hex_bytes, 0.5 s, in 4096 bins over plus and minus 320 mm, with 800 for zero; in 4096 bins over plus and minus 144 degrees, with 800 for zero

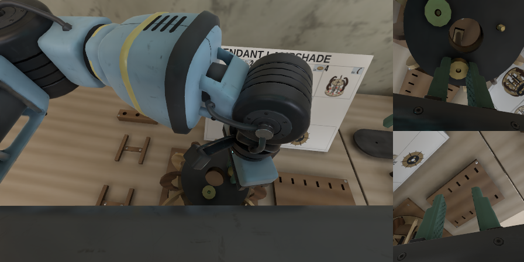R 417 285 197, -1 100 0, 83 1 -55, 36. L 77 341 123, -1 100 0, -13 0 99, 22. Base. Head 0 57. Camera 534, 0 84 54, 100 0 0

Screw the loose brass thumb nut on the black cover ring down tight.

800800800800800800AD08017FF8027FD7FFB7EFFF800800800800800
